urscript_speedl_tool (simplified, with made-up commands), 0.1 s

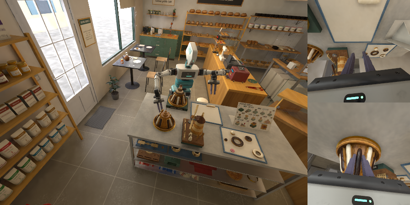R 146 1109 1162, 25 78 -58, 92 0 39, 23. L 789 903 1311, -3 78 -63, 100 0 -4, 31. Base. Camera 1202, 3 64 77, 100 -5 0

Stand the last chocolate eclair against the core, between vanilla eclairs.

right: speedl(in_tool([0.044, -0.003, 0.071, 0.17, 0.00, -0.22]), a=5)
right: rq_move(217)
left: speedl(in_tool([0.000, 0.000, 0.000, 0.00, 0.00, 0.00]), a=5)
left: rq_move(193)
set_base([0.000, 0.000, 0.00])
